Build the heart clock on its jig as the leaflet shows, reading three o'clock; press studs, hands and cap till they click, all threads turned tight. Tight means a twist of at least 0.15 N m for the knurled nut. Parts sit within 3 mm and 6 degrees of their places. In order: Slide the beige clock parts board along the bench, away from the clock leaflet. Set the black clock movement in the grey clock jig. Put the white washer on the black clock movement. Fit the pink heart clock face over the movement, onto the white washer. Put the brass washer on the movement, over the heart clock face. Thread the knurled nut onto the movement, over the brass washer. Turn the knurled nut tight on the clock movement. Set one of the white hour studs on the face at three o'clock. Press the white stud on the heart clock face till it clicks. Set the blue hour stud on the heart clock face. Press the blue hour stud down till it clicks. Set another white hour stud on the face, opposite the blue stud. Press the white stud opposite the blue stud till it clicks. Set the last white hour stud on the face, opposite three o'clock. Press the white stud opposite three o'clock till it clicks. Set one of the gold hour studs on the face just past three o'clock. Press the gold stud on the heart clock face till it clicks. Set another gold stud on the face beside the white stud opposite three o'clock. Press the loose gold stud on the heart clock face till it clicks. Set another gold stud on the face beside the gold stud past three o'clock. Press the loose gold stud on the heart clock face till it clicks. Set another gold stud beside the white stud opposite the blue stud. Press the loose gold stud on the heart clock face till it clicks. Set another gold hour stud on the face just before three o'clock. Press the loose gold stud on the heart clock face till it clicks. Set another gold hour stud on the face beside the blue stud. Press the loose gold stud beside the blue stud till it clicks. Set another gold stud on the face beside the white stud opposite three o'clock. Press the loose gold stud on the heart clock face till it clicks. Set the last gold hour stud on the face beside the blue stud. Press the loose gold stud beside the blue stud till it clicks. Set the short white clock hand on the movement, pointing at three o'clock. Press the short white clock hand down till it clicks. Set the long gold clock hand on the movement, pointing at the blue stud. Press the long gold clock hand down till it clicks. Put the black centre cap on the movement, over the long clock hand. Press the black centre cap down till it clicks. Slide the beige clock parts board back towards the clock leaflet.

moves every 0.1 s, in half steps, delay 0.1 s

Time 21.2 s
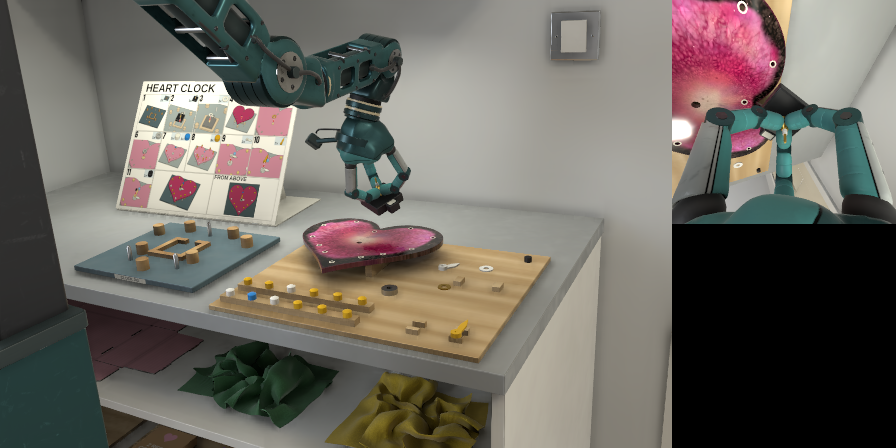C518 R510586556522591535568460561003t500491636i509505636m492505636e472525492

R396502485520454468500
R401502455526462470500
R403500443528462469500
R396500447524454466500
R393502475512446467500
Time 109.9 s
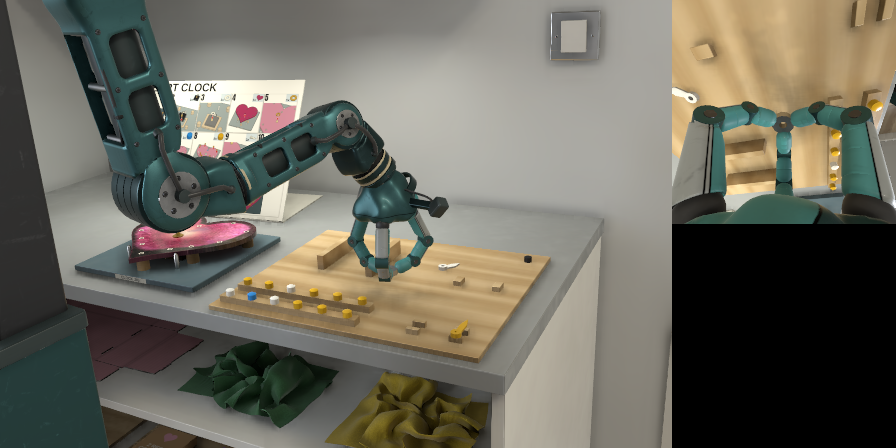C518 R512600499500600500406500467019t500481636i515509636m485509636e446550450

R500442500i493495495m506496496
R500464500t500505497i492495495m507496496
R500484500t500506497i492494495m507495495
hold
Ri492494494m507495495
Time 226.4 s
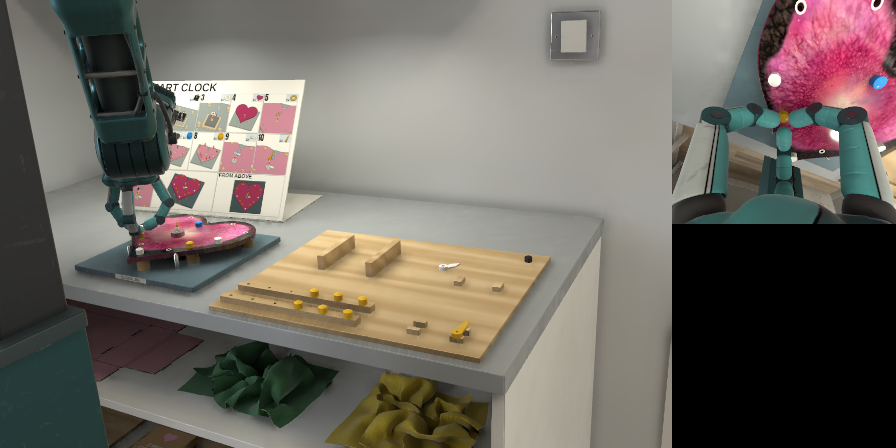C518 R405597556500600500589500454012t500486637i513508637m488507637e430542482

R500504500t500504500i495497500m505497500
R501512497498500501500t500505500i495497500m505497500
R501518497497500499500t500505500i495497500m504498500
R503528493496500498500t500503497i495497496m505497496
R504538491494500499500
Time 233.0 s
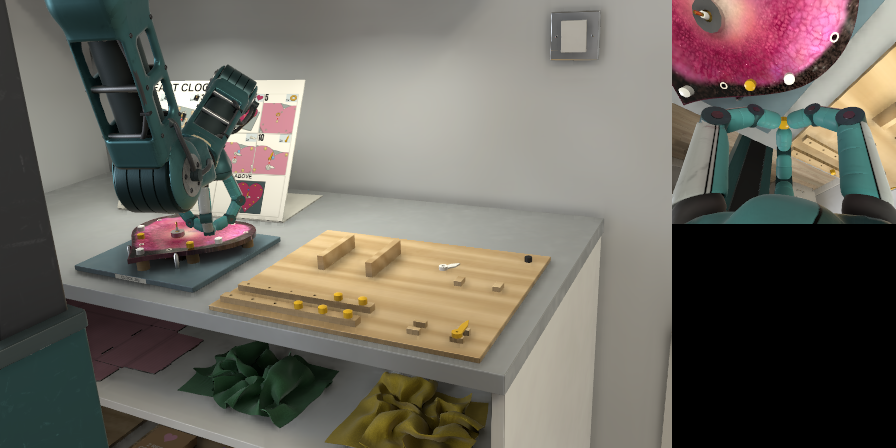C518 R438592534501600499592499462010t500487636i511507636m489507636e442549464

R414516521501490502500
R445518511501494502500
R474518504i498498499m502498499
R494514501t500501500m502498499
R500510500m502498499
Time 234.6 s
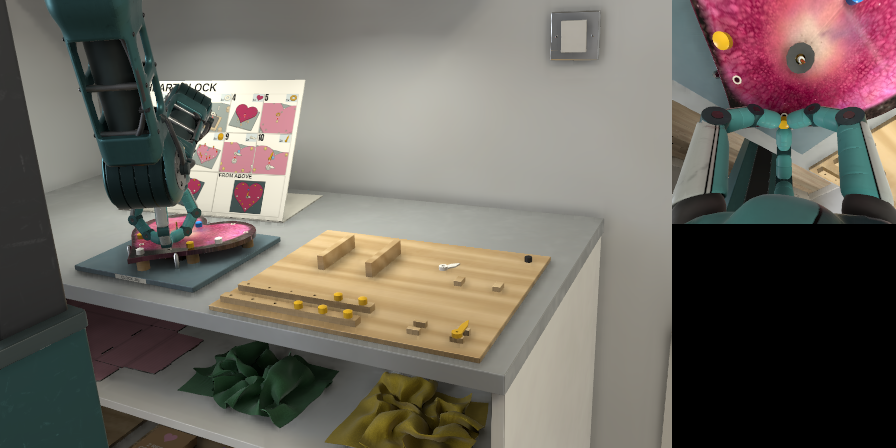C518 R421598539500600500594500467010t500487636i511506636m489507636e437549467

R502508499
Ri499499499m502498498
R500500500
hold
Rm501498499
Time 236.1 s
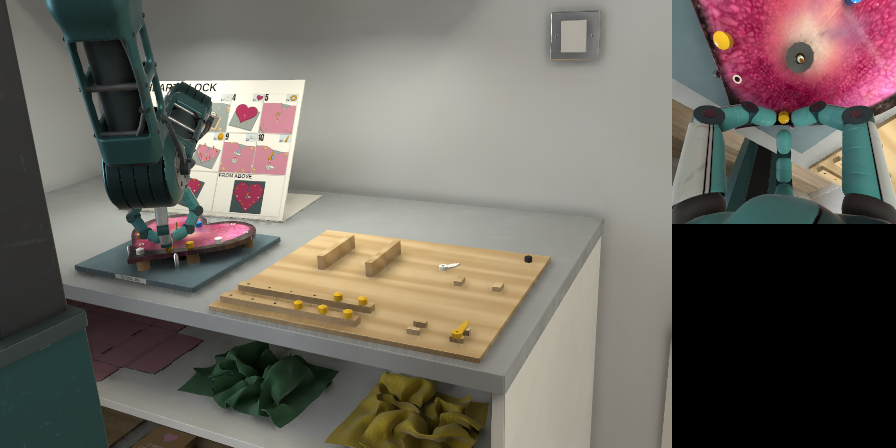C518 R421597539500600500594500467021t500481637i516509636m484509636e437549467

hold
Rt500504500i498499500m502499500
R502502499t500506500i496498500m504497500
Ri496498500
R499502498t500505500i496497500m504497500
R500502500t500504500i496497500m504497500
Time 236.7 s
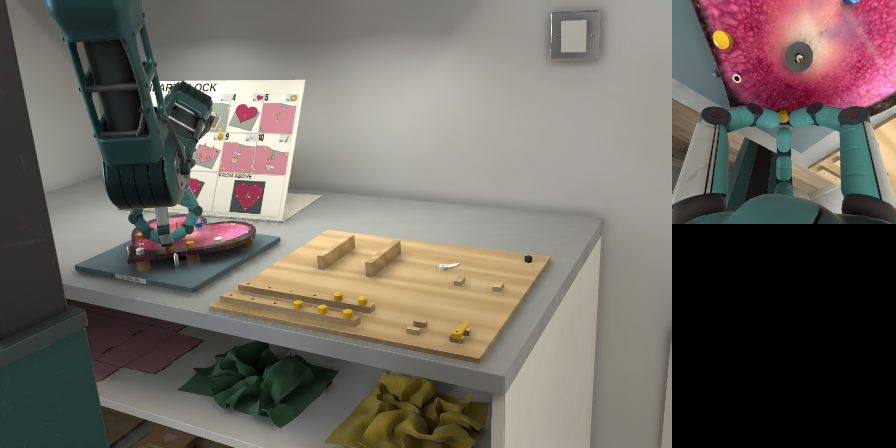C518 R421597538500600500594500467013t500487637i513508636m487507637e437549467

R500504500t500504500i496497500m504497500
R500510500t500505500i496497500m505497500
R501518497t500505500i495497500m505497500
R501526494497500499500t500504501i499500500m501500500
R502536492494500499500t500501498i495497496m505497496
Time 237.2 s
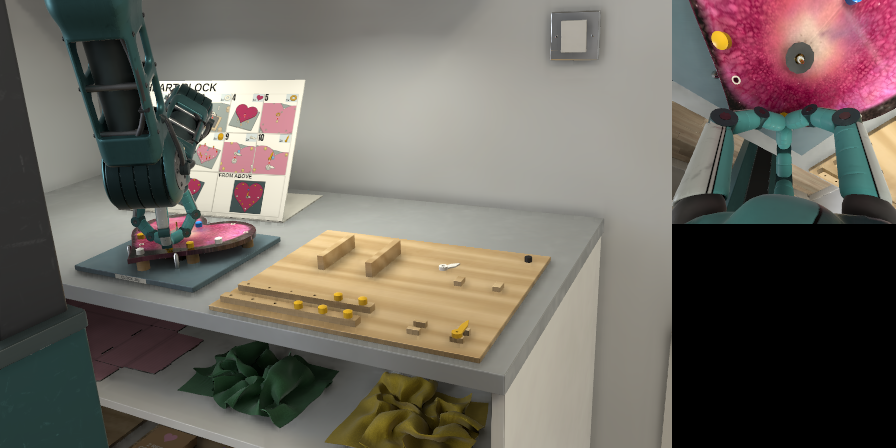C518 R421598538500600501594500467002t500493636i509505637m491505637e437549467

R502538492m505497497
R502534492i495497498
R501518494
R501506497497500499500
R500504500
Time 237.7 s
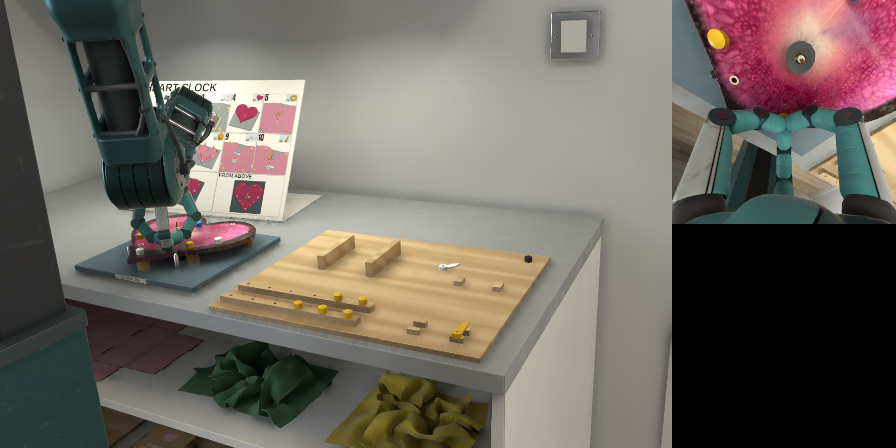C518 R421599538500600499594499467001t500493634i509505634m492505634e437548468

hold
R500506500500500500500
Rt500501500
R500504500
R502494499t500498501i500500499m501500499
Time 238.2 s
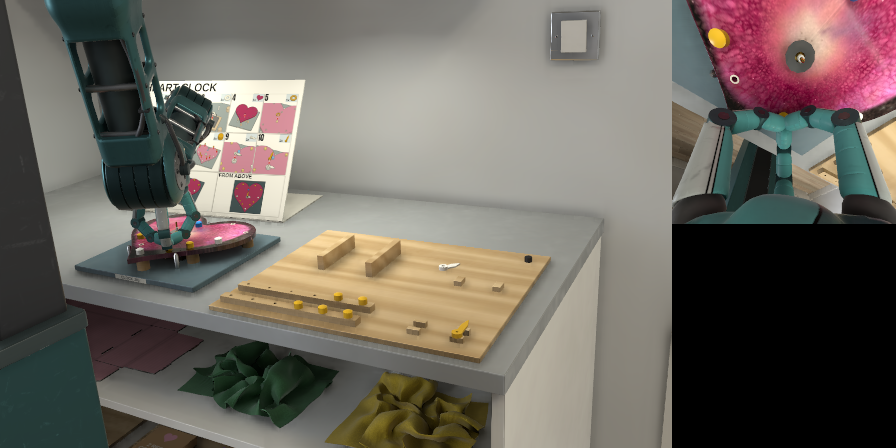C518 R421599538500600500595500467000t500493634i508504635m492505635e437549467

R506480494t500493501i505503500m496503500
R530474472500506500500t500489502i508505501m492505501
R558476445500510500500
R578482425500516500500i505503501
R590486418500520500500t500498500
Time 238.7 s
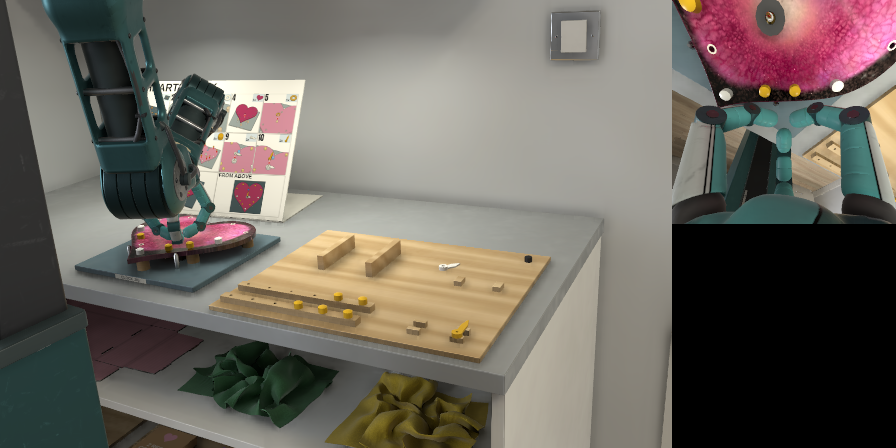C518 R430594530500600500593500462018t500482637i515508636m485508636e438550462

R593492414500522500500
R591498415499524498500
R592502417497528499500
R594504416497530499500
R594510416499532498500
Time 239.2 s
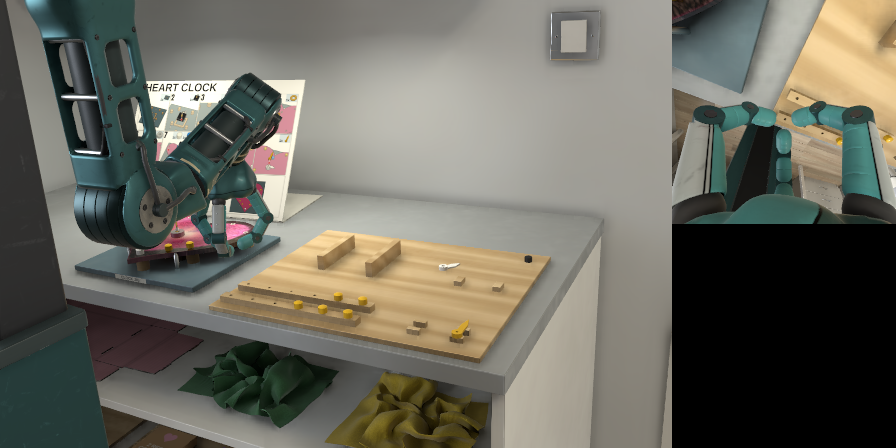C518 R455592507499600500581501441021t500481636i516509636m484509637e437552443

R592518417499536498500
R583532422498534497500
R574544433498530497500
R547548459499520498500
R522544482499508498500
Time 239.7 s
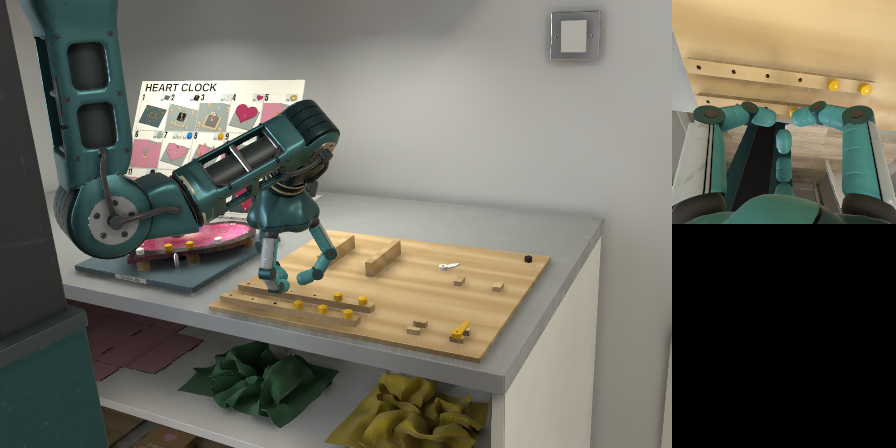C518 R477600486499600501560501420021t500481636i516509636m484509637e432552439

R508532495
R502518499
R500508500
R500504500
hold
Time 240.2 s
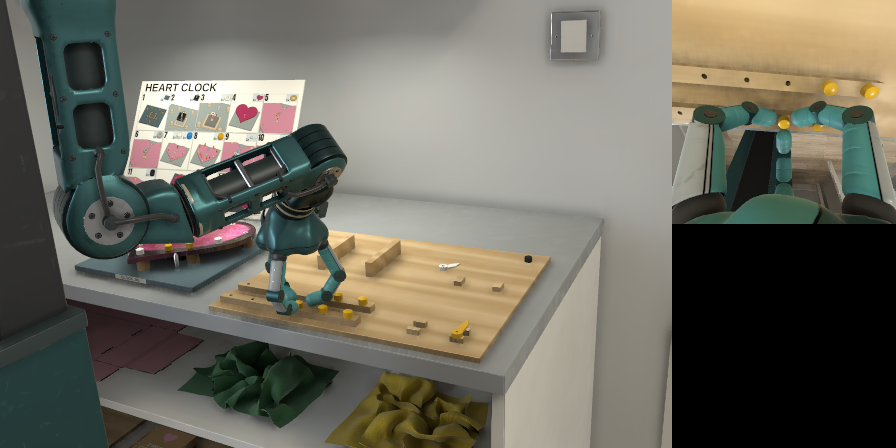C518 R479606485500600500559500419021t500481636i516509636m484509637e431552439

R501502502
hold
R500500500
R500500500500502500500
hold
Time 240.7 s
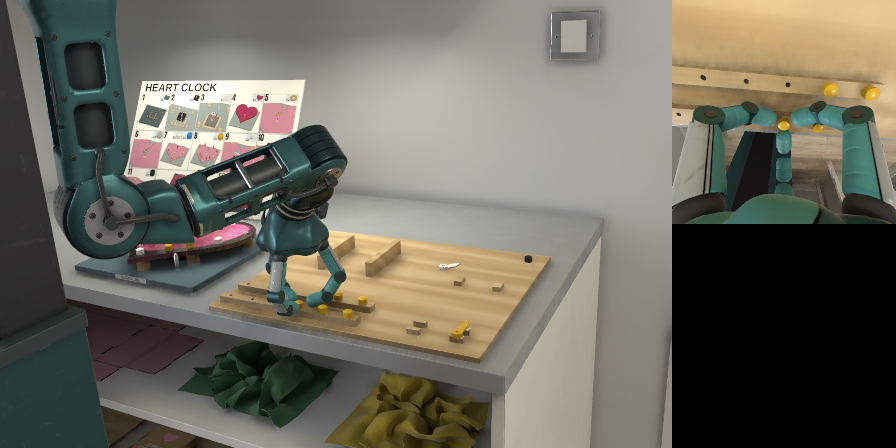C518 R479606485500600500559500419021t500481636i516509636m484509637e431552439

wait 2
R499500498t500506500i496498500m505497500
R498498497
Ri496498500
Rt500504500i496498500m505497500
Rt500499500i498499500m501500500
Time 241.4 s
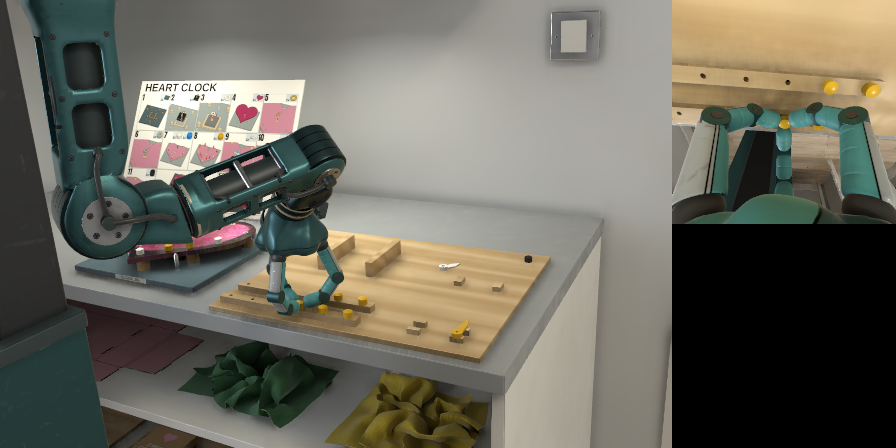C518 R479606485500600500558500419012t500486637i513508636m488507637e431552439

Rt500501498i498499498m503498497
Rt500502498i497498497m504498496
hold
Rt500502499m503498498
R500490500
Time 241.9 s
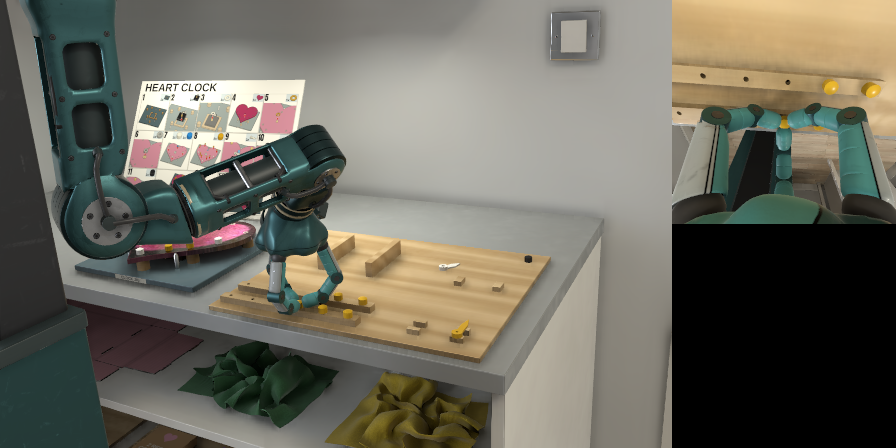C518 R479606485500600500558500419009t500487636i512507636m490506636e431552439

R498478501
R490462511500498500500
R473448524498496501500
R445446548498492501500
R420454571500490500500
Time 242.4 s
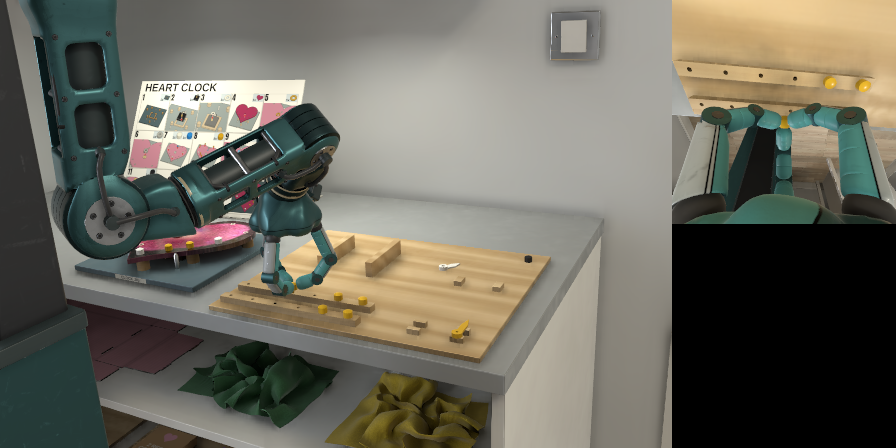C518 R476598487500600500559500419009t500487636i512507636m490506636e431552439

R405468583500490500500
R400482586501490502500
R401490587501490502500
R400496588501490502500
R400502588503492501500
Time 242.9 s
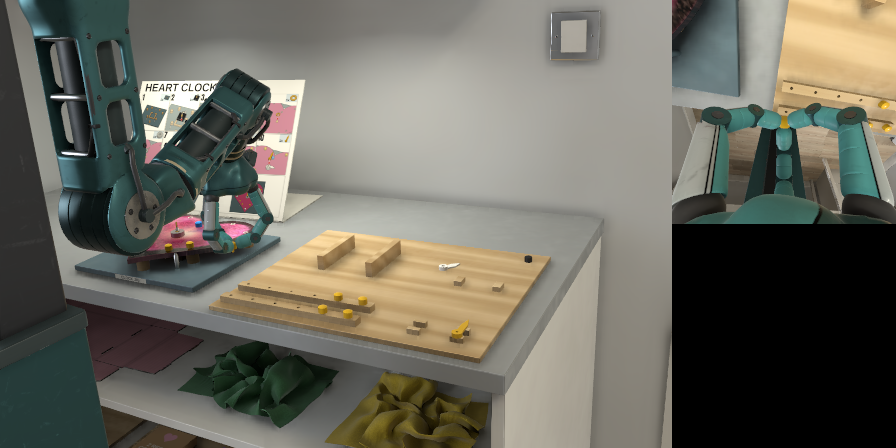C518 R451590509501600499567499426009t500487636i512507636m490506636e435552440

R400506588503492501500
R400508588502492503500
R400510588502494503500
R403512586501496502500
R409516580501496502500
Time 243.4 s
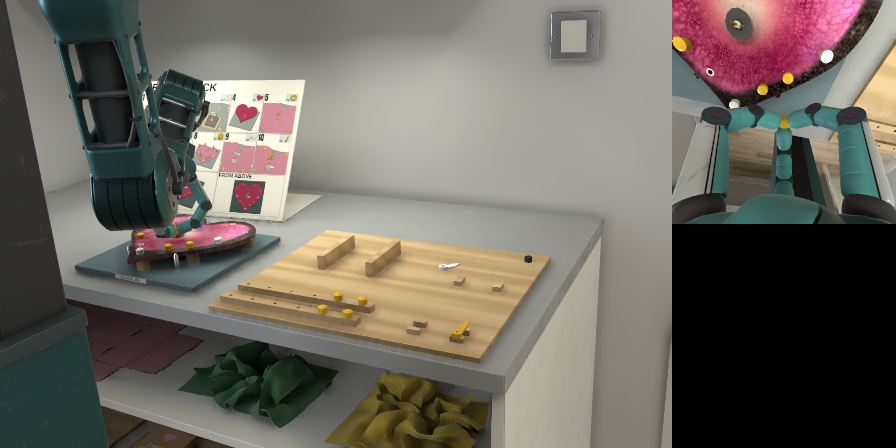C518 R423591533500600499572499431009t500487636i512507636m490506636e436551457

R430518562
R457520541503498501500
R481518519
R496514505
R503510501
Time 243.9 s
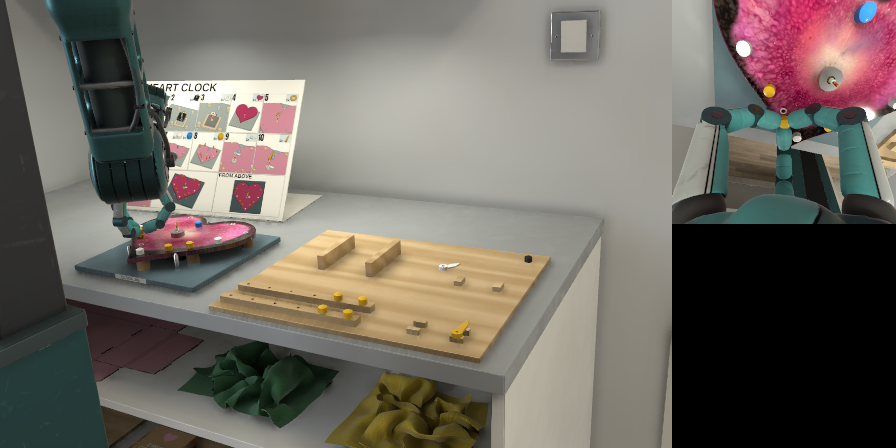C518 R407596547500600500574500433009t500487636i512507636m490506636e431547471

R502508499
hold
hold
hold
Ri498497498m502498499
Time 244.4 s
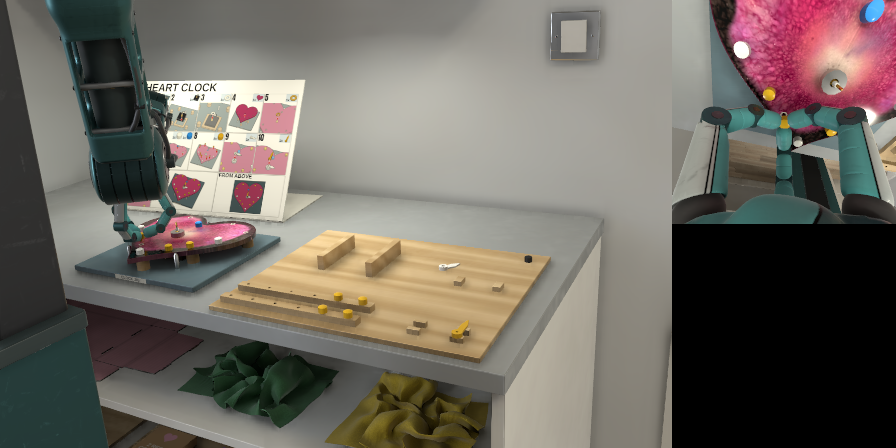C518 R407598547500600500574500433009t500487636i512507636m490506636e431547471

hold
hold
hold
hold
R500502500
R500504500
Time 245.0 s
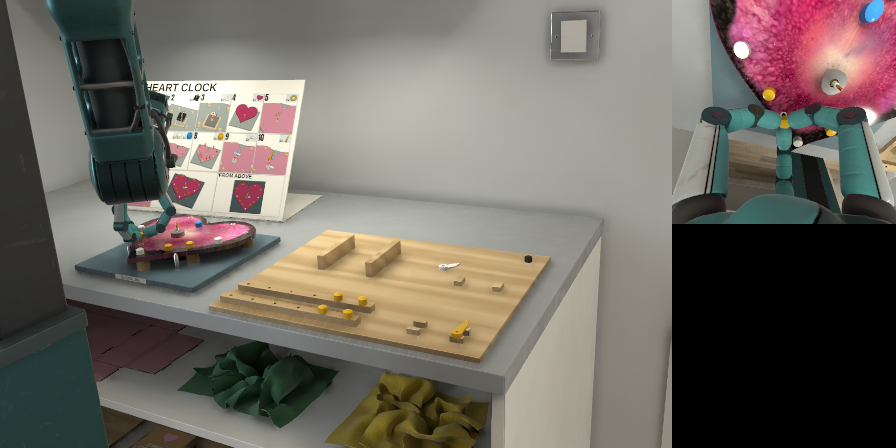C518 R407598547500600500574500433009t500487636i512507636m489506637e431547471

R500508500
R500512500
hold
hold
R500500500
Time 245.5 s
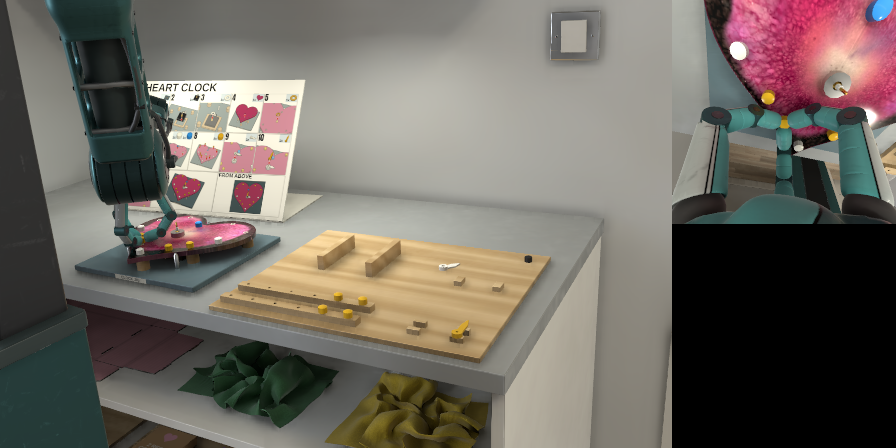C518 R407600547500600500574500433009t500487636i512507636m489506637e431547470

hold
Rt500501499i498498498m502498498
R500502500t500501500i499499500m501499500
Rt500499500i501500500m499500500
Rt500499500i501501500m499501500
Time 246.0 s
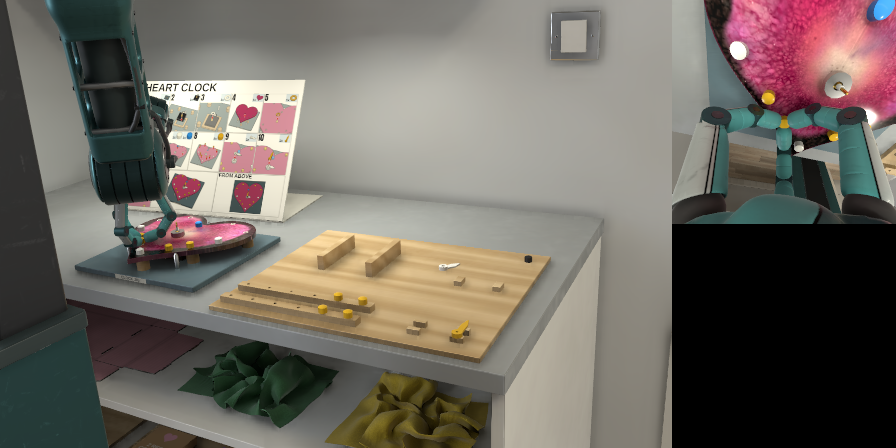C518 R407600547500600500574500433010t500487636i512507636m489506637e431547470

Rt500498500i502501500m498501500
R502498499t500497500i503501500m498501500
R502494499t500496500i504502500m496502500
R500488500t500496500m496502500
R500482500
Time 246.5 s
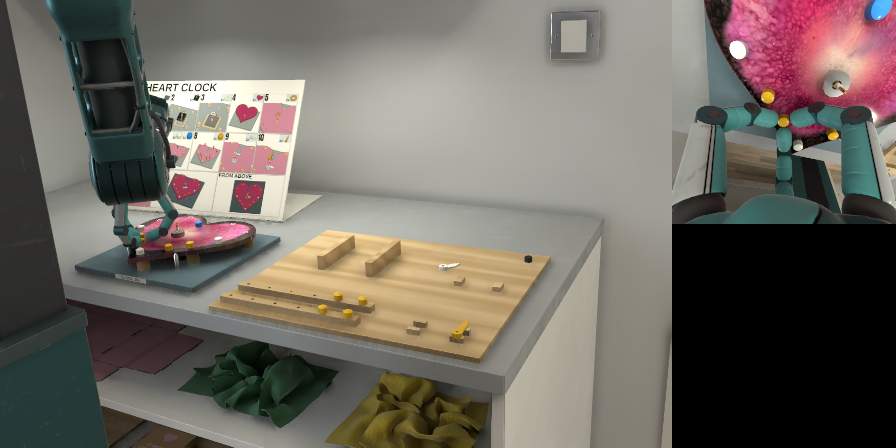C518 R407599547500600500574500433018t500483636i516509636m486508637e431547470

R500488500
R500496500
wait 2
Rt500505500i496498500m505497499
R500502500
Rt500505500i496498500
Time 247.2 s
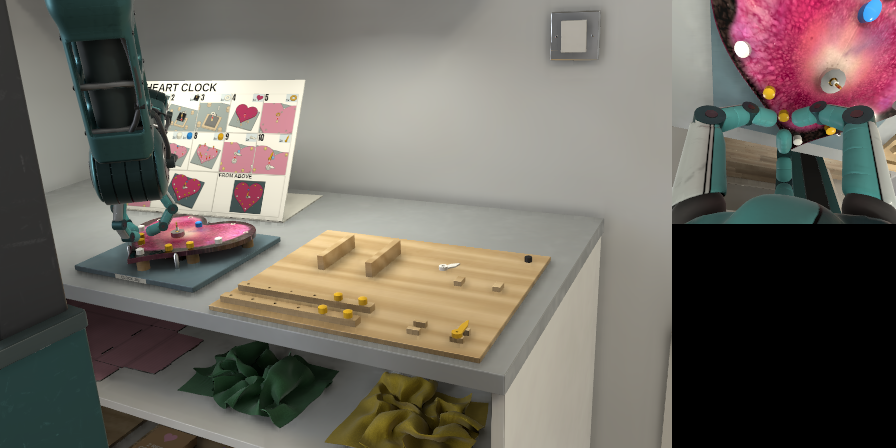C518 R407597547500600500574500433018t500483636i515509636m486508637e431547471

R500502500t500504500i496498500m504498500
R500502500t500504500i496498500m504498500
R500504500t500504500i496498500m504498500
R500512500t500504500i496498500m504498500
R501518497497500499500t500504500i496498500m504498500
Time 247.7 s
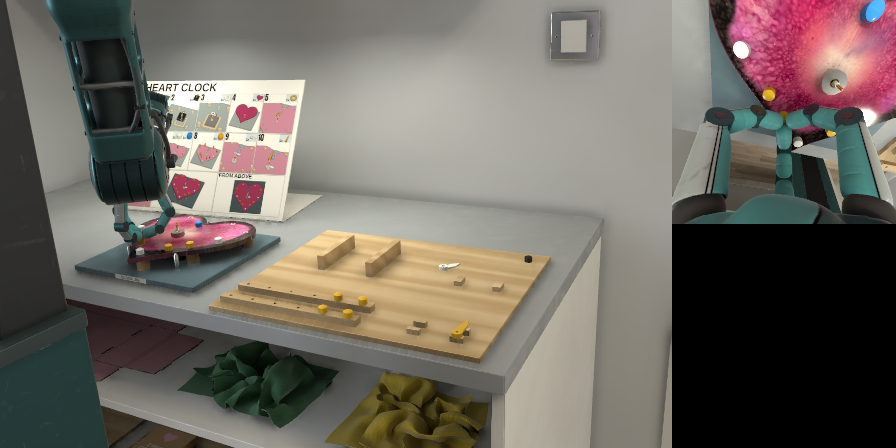C518 R407598547500600500574500433004t500490636i510506636m492505636e431547471

R501526494494500499500t500499500i500500501m504498500
R502536492t500502498i496497497m503498497
R503538489494500499500
R504532491
R503518493496500498500m503498500
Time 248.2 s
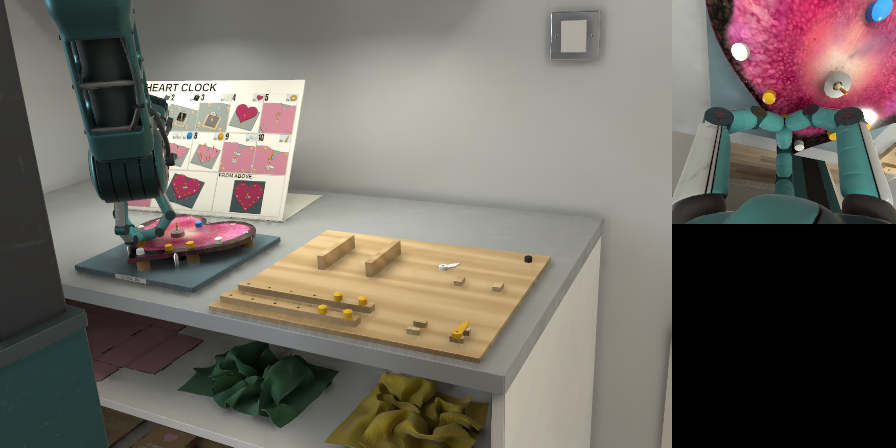C518 R407599547500600500574500432002t500490633i510506634m493504633e431547471

R502506496499500498500
R501504497
Rt500503500
hold
hold
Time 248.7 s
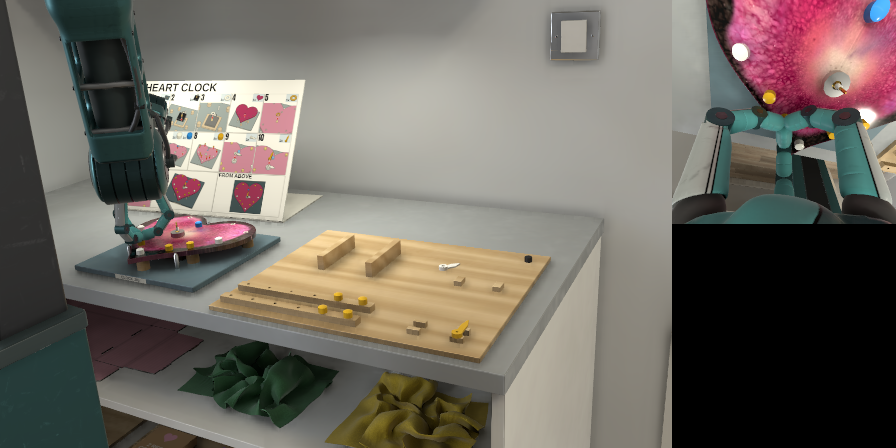C518 R407599547500600500574500432000t500491635i508505635m494503634e431547471

R502492496t500501500i498499499m501499499
R509478492t500496500i502501500m497502500
R534470479500508500500t500491501i507504501m492505501
R563472458500516500500t500491501i508505501m490506501
R586476442500522500500m492504502
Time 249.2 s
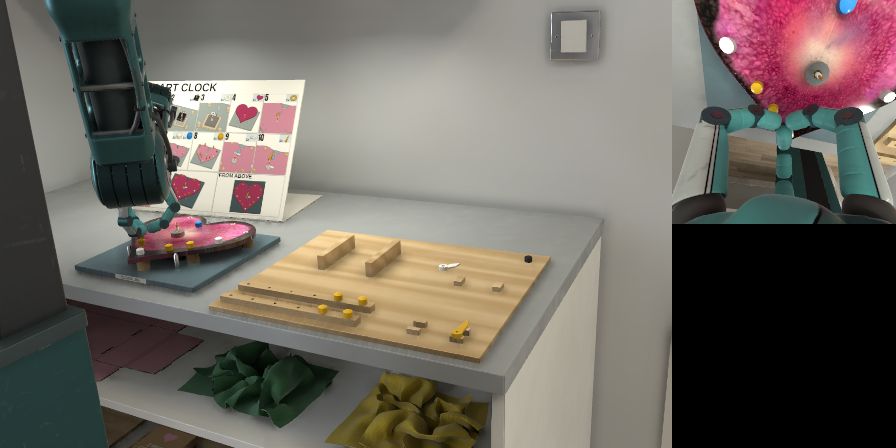C518 R412594544500600500571499429010t500485636i511507635m490506635e432548469

R597482432500528500500
R603486431500532500500t500499500
R603490431499534498500
R603494431499538498500
R602498434499542498500
